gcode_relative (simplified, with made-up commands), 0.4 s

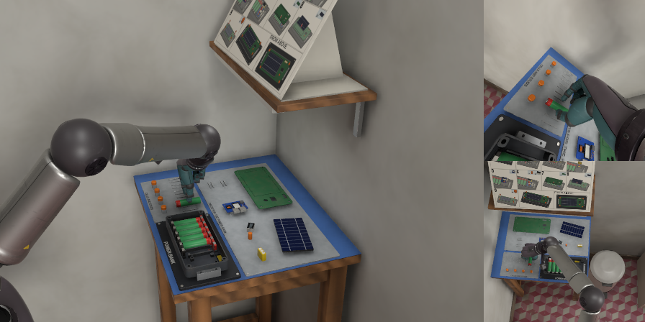R 611 130 36, 1 4 -100, 31 95 4, 11, tips 15 28 124, 15 65 125, 6 44 74, -10 40 66, -22 39 60. Base. Camera -9 -928 771, 53 71 -47, 80 -60 0

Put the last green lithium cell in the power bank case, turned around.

G91 G1 X0.9 Y-0.6 Z-16.8 A-0.6 B-0.4 C-0.4 S11.4
